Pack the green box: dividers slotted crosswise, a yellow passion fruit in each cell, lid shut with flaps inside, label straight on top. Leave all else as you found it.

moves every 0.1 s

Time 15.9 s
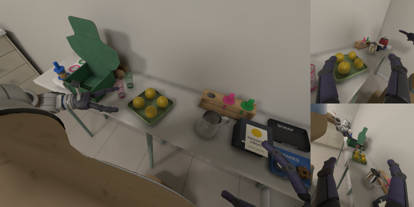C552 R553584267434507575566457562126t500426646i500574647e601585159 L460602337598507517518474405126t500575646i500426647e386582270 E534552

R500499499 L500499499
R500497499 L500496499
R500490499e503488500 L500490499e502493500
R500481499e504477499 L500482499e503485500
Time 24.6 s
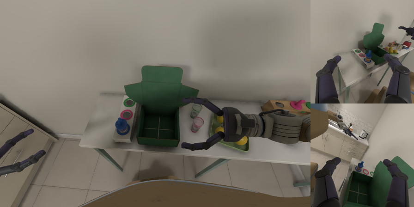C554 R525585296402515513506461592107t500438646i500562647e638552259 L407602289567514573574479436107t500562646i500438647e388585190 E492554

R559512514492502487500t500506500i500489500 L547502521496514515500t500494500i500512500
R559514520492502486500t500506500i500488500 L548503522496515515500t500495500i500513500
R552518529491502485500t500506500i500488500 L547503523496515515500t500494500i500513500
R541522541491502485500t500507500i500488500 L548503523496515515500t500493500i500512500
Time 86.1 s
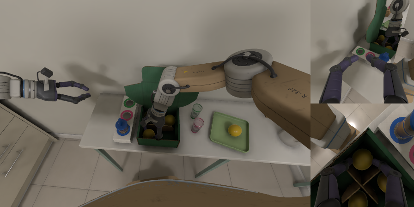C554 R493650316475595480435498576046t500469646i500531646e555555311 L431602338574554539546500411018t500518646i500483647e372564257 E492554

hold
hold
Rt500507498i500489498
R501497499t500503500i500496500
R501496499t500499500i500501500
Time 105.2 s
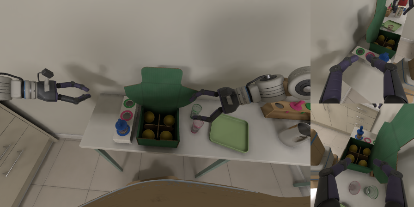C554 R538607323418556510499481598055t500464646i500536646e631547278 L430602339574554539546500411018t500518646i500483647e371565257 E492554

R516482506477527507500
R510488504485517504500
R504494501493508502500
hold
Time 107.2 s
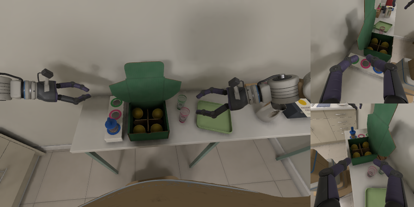C554 R542603325418554518521500598055t500464646i500536646e635545269 L430602338574554539546501411018t500518646i500483647e371565258 E492554

B492505476
hold
hold
hold
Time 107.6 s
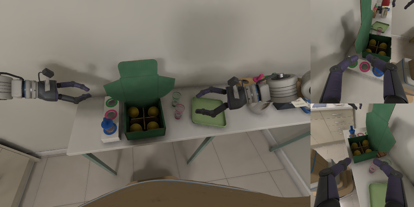C554 R542603326418554518521500598055t500464646i500536646e635545272 L430603339574554539546500411018t500518646i500483647e372564257 E492554

hold
hold
hold
hold
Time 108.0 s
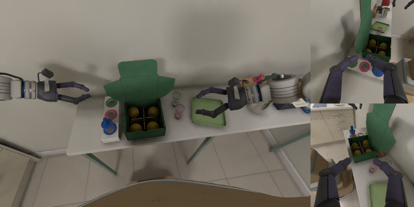C554 R542603325418554518521500598055t500464646i500536646e635545272 L430602339574554539546501411018t500518646i500483647e371565257 E492554

hold
hold
hold
R497500513t500508500i500492500 L501502504t500507500i500493500
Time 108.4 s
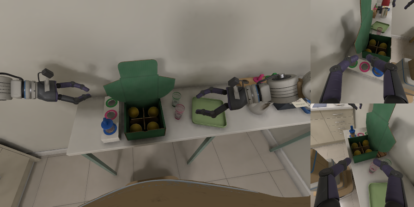C554 R542603325418554518521500598055t500464646i500536646e635545272 L430602339574554539546500411018t500518646i500483647e371565257 E492554

R494502530t500502500i500497500 L502505511
R491503544t500506499i500492499 L503507516i500494500
R490503550t500505500i500495500 L503507516t500502500
R489503552 L505506513500500500500
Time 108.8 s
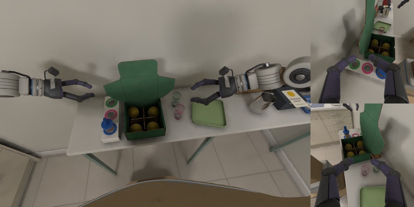C554 R539605341418554517520500598041t500471646i500528646e627549283 L431606344575554539546500411032t500524646i500476647e375565262 E492554

R489503550t500504501i500496501 L507504511
R487503542t500502500i500496500 L508503510
R486504532t500507498i500490497 L508502509
R484505521500502499500t500501500i500499500 L508502507
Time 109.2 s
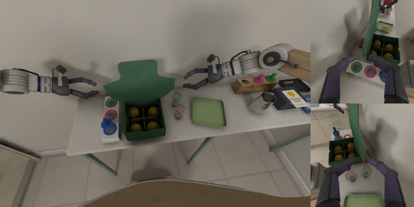C554 R534607359418554517520500598030t500476646i500523646e615552296 L434608349575554539546500411032t500525646i500476647e379565267 E492554

R484504513e481500515 L507501505
R489502505 L504499502
R495500501501500500500
L501499498
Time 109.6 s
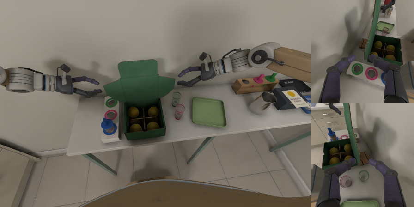C554 R529608363418554518521500598032t500475646i500524646e610552300 L436608351575554539546500411032t500525646i500476647e381565269 E492554

L501499498
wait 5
L500498498
hold
hold
L500499498
hold
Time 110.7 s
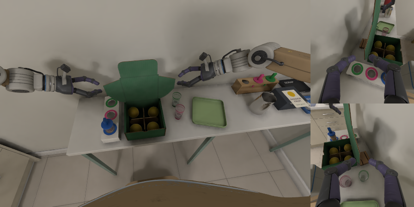C554 R529608363418554518522500598032t500475646i500524646e610552300 L436608351575554539546500411032t500525646i500476647e381565269 E492554

R496501498t500505500i500495500 L504501498t500496500i500505500
R488505498 L512504499499501500500
R482508497t500505500i500495500 L518507500t500496500i500505500
R481508496t500505500i500495500 L519507502t500496500i500505500
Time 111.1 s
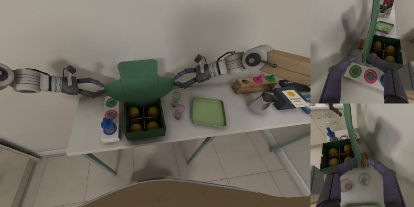C554 R525611363418554518521500598022t500480646i500519647e608554301 L440610352575554538545499411024t500521646i500480647e383566271 E492554

R484507496t500505500i500495500 L517507501t500496500i500505500
R489504497t500505500i500495500 L511504499t500496500i500505500
R494501497t500505500i500495500 L506502498t500496500i500505500
R497500497t500505500i500495500 L503500498t500496500i500505500
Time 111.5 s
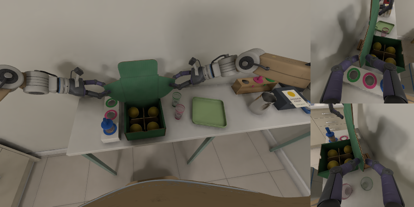C554 R520613362418554518521500598009t500487646i500513647e605556302 L445613352575555538545499411012t500515646i500486647e385568271 E492554

Rt500505500i500495500 Lt500496500i500505500
R499499499t500505500i500495500 L501499499t500496500i500506500
Rt500505500i500495500 Lt500496500i500506500
Rt500501500i500499500 Lt500496500i500506499
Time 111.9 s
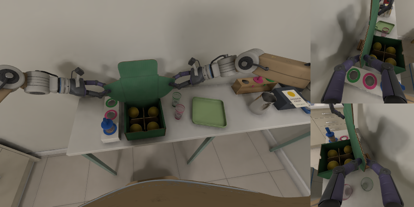C554 R519613362418554518522500598001t500492647i500510647e605556302 L446613352575555538545499411002t500510646i500492647e386568272 E492554

R499500493501505501500t500504498i500493497 L503499493501495499500t500496500i500501499
R499500483502513504500t500508495i500487493 L506500484503487497500t500498499i500505498
R497500476503520507500t500510494i500483491 L509500477505480494500t500495498i500512495
R495499473504523509500t500509496 L512499475507477493500t500493496i500518491
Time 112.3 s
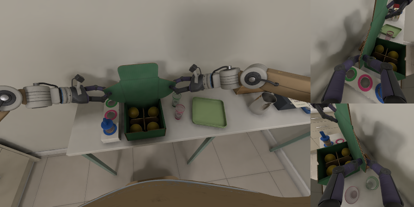C554 R519614356421549536541499591000t500494645i500509646e612561295 L448614347568549555562501422000t500508645i500492647e382577259 E492554

R491498475504523510500 L516498478507476492500t500492496i500519491
R487498477504523510500i500484493 L519498481507476492500e512532458
R482500478504523510500 L523500483507476491500i500518492e523535461
R480500478504524510500e480541483 L525500485507476491500t500494497
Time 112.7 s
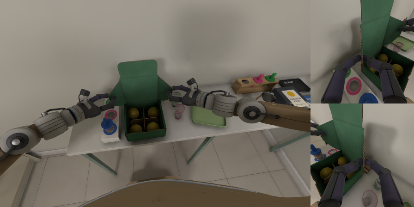C554 R515614349431537563568501573000t500494645i500509646e615573285 L454613341550537578584499447000t500508645i500493646e385590241 E492554

R479500480504524510500 L525500487507476492500
R478502481504524510500 L526501488506476492500
R479507481503521508500 L525506487505478493500
R482511480503516506500 L523509485504483495500
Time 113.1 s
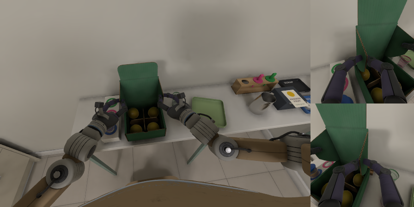C554 R507616342450527582586508550000t500493646i500508646e599593276 L463615336527527593596492475000t500510646i500494646e408605227 E492554

R488513479502509503500 L517512483503489498500t500490496i500515493
R495516479501503501500 L511515481502494500500
R501519481501498501500 L506518481501496501500
R504522482500496501500 L503520482500497501500
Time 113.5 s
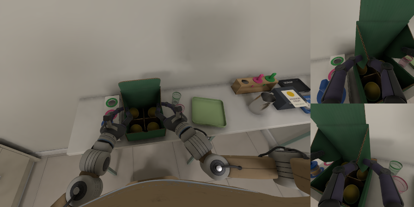C554 R506622335452524584588510547000t500493646i500508646e593600268 L466622329518525595598492484000t500510646i500494646e420608219 E492554

R505524484500495501500e511498496 L501522483499497501500
R504523487500494500500 L500522486499498501500
R503518491500495500500 L500517490
R501510495499497500500t500511495 L500509495t500489495i500514494
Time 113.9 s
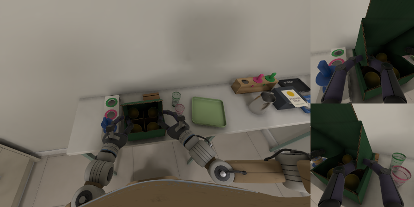C554 R508630331447523581585510552000t500492646i500508646e597599267 L466630325515526595599493486000t500510646i500495646e422607214 E492554

L500502498
L500499499500500500500
hold
Lt500494497i500507497
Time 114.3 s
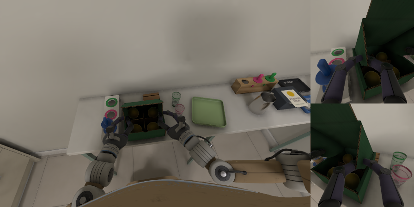C554 R508631331446524581584511553000t500492646i500508646e597599266 L466630325515526596599493486000t500510646i500495646e422607213 E492554

L500498499t500501500i500501500
L500498498t500502500i500498500
Lt500504500i500496500
L501498489500499500500t500510500i500488500
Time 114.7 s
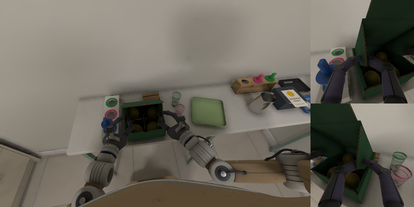C554 R508631331446524581584511553000t500492646i500508646e597599266 L466630324515526595599493486006t500513646i500490647e422607213 E492554

L503498475t500520500i500475499
L497494465500502502500t500515500i500477499e487492475
L486487464500508505500i500487500e461487478
L472476471500516507500i500497501
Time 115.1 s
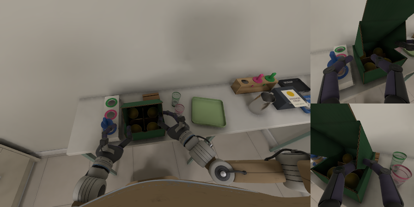C554 R507631331446524581584511553000t500493646i500508646e596599266 L463627311520527594598498479045t500530646i500469646e415604204 E492554

L461465482499524510500
L464455498499530512500
R499499499 L477446512499533514500i500501500
L491445523498531514500
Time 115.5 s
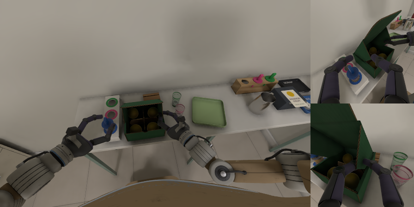C554 R508631331446524581584511553000t500493646i500508646e598599267 L453608311551534579580513442044t500530646i500470647e377585216 E492554

L499447528498530514500e461449570
Rt500511494i500486494 L507453530498529514500e489470571
L520463531497529514500e511484581
L534471532497529514500
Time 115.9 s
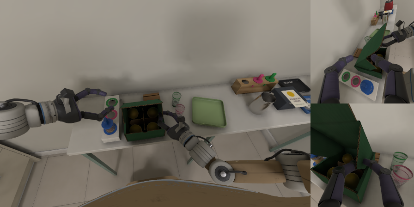C554 R508631330446524581584511553000t500492646i500508646e597599266 L459592323570548553547523415044t500530646i500470647e370571245 E492554

L546480530497530514500
L551488524498526512500
L550496514499517508500
L545503504499508504500
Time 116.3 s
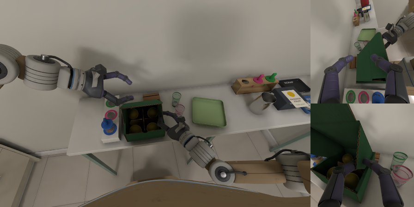C554 R507631330446524581584511553000t500492646i500507645e597599265 L478589330576559528516525405044t500530646i500470647e386565275 E492554

Ri500488495 L536508497500502502500
L526511492
L514512487
L506513484
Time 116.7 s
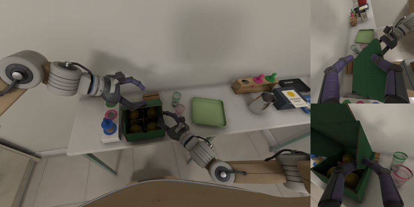C554 R507631330446524581584511553000t500492646i500507645e597599265 L488594327575560528515526404044t500530646i500470647e394568279 E492554

L503515483501500500500
L502517484502500500500t500501500
L502519487504500500500t500503500
R500497499 L501521489506500501500
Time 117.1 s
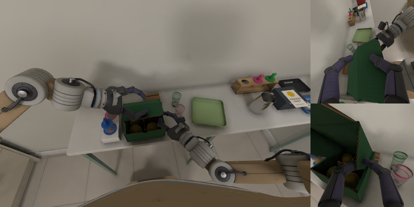C554 R508631330446524581584511553000t500492646i500507645e597599265 L489601322575559530515529405041t500528645i500470647e393574274 E492554

R501498497500498500500 L501523492510500502500t500505501
R501499495500496500500 L500523496512500502500
R501500496 L499523501510500502500t500505501
R500501497 L498518505506500501500t500505501
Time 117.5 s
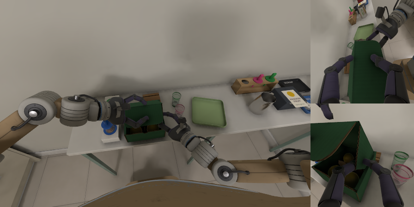C554 R508632329444524579582510556000t500492646i500508646e599598266 L489610322574556537514542410043t500530646i500470647e392581267 E492554

L498511504503500501500
hold
L499501500
hold
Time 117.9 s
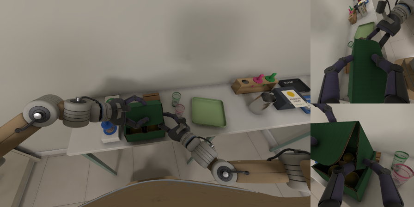C554 R508632329444524579583510555000t500492646i500508646e599598266 L489612323574556538513543411046t500532646i500470647e392583266 E492554

Rt500508496i500492497
R500498497t500502499i500498499
R501498497t500498500i500501500 Lt500501501
R501498497t500496500i500503500
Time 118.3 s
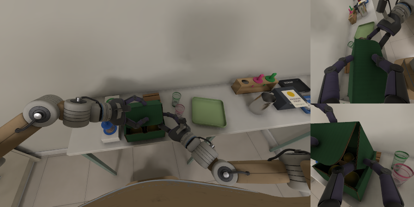C554 R508632328444524579582511556003t500490646i500510646e599598266 L489612323574556538513543411046t500532647i500470647e392583266 E492554

R503499493t500493500i500506500 Lt500499500
R507503482t500493500i500507500
R516503478498500500500t500496500i500504501
R531494491492500499500
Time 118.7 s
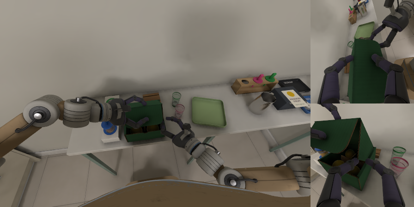C554 R512633322443527578582512556016t500483646i500516646e602597262 L489612323574556538513543411046t500532646i500470647e392583266 E492554

R538482512485499497500e545462521 Lt500499500
R529470534480498497500e541448541
R516467542481499497500e528446548 Lt500498499
R505476533487500497500e511462537
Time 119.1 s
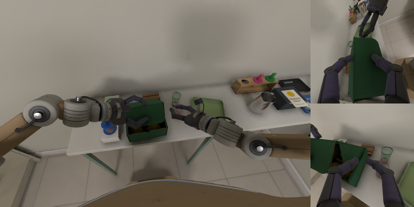C554 R522623335444547568582522552016t500483646i500516647e617580275 L488612323573556538513543411046t500532646i500469647e392582266 E492554

R499487520492500497500e502478524 Li500501499
R496492513494500498500e497487517 L499498498501500500500
R494493512495499499500e495496510 Lt500498500
R493493513495499499500e491510501 Li500503500
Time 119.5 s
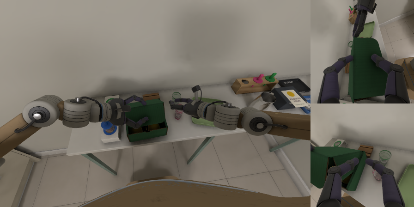C554 R521620341444554564582525551016t500483646i500516647e617574282 L488612323574556538513543411045t500531646i500469646e392583266 E492554

R491493513495499499500e483529490 Lt500495499i500508499
R495494513495500499500e474540482 Lt500493499i500512498
R499496513494500498500e467540483 Lt500494499i500509498
R494503521491500498500e452533500
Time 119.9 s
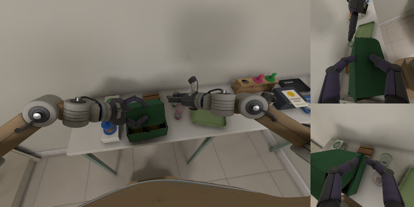C554 R519619347445559559583528549016t500483646i500516647e607588276 L488612323574556538513543411035t500527645i500476646e392583266 E492554

R481515532486500497500e438520523 Li500503500
R471524539483500497500e430506538 Li500502500
R468526538483499496500e431492540 Lt500499500i500501500
R470527529486499496500e440490529
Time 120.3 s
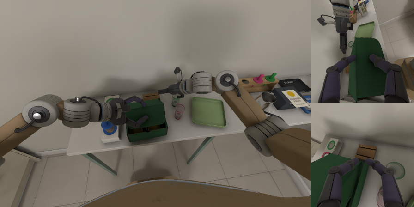C554 R510628361447572545583535543016t500483646i500516647e581592287 L488612323574556538513543411034t500527645i500476646e392583266 E492554

R475527516491500497500e454493515 Li500499500
R481526507495500498500e468499503 Lt500500501
R486524501e479502498 Li500499501
R491517499
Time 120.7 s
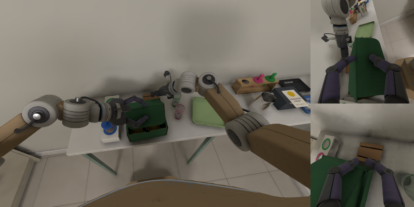C554 R500640365448577537583537541016t500483646i500516647e567590291 L488612323574556538513543411035t500526646i500475646e392583265 E492554

R496509498 Lt500503500i500496501
R500502499501501500500 Lt500505500i500495500
R501499499 Lt500505500
Lt500504500
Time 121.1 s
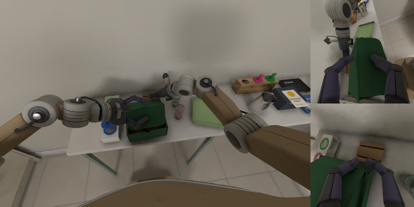C554 R499642365448577538584537540016t500483646i500516647e566591290 L488612323574556538513543411043t500530646i500471647e392583265 E492554

hold
hold
hold
hold
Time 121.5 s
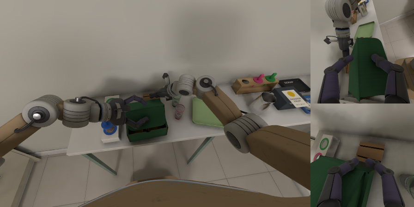C554 R499642365448577538584537540016t500483646i500516647e566591290 L488612323574556538513543411045t500532646i500470646e392583265 E492554

R501498499
hold
Lt500500501
R501498499
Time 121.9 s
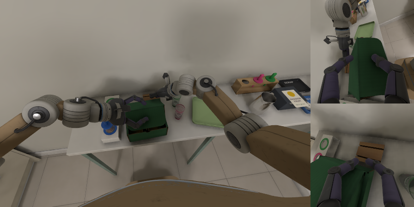C554 R499642365448577538584537540016t500483646i500516647e566591290 L488612323574556538513543411045t500532646i500470646e392583265 E492554

hold
Lt500499500
hold
hold
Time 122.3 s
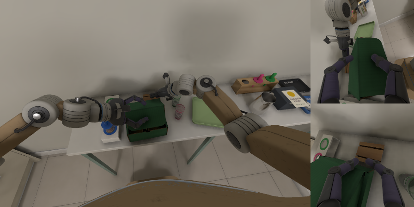C554 R500642365448577538584537540016t500483646i500516647e566591290 L488612323574556538513543411045t500531647i500470646e392583265 E492554

R501498496500497500500
R501499493500495500500 L501500500500499500500
R501499494500496500500 L503504504500497500500t500499499
L505509507498496500500
